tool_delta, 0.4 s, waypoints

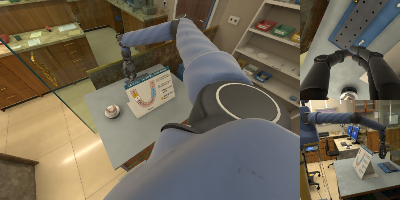R -188 751 845, 0 100 0, 92 0 -40, 3, tips 0 -14 176, 15 8 176, -15 16 178. Base. Head -45 52. Camera 1733, 0 79 61, 100 0 0

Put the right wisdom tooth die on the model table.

R439499482500499465497t500501500i500501501m500497499 B500500500
